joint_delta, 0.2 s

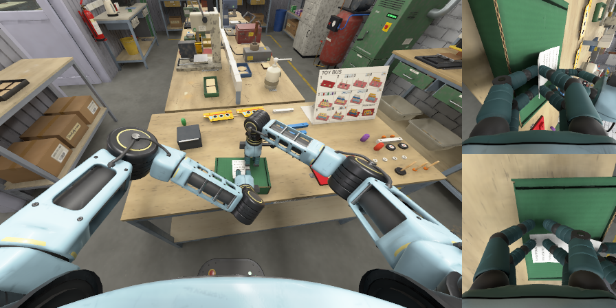R joints 60 20 -69 75 -120 92 50, 526 -88 938, 1 0 -100, -100 1 -1, 11, tips 18 -13 131, 19 14 131, -19 13 131, -19 -13 130. L joints 80 1 -120 105 -155 88 122, 440 -47 946, 77 0 -64, 64 0 77, 0, tips 19 5 130, 19 -6 129, -19 -5 130, -19 6 130. Torso joints 801. Base. Head 0 52. Camera 129 -1 1495, 62 0 -79, 0 -100 0

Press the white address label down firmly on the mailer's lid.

R497497498493499495497501t500499500i500500500m500501500r500499501 L501501501501501498499500t500489495i500513493m500516492r500482490 B500500500 E500500
